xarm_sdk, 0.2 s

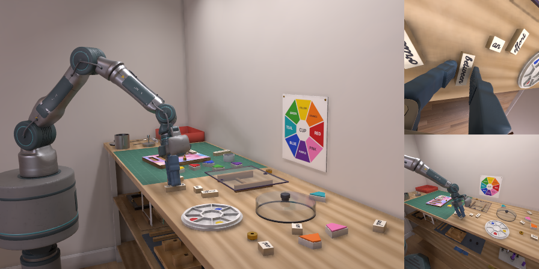R 435 -526 31, -6 -37 -93, -14 -92 37, 32. Base. Camera -77 -1705 414, 46 87 -16, 88 -47 -3
arm.set_servo_cartesian([435.0, -526.2, 31.3, 158.2, 0.1, -8.8])
arm.set_gripper_position(298)
base.move(0.0, 0.0, 0.0)

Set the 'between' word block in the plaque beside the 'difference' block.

arm.set_servo_cartesian([435.0, -524.9, 25.8, 158.1, 0.0, -8.7])
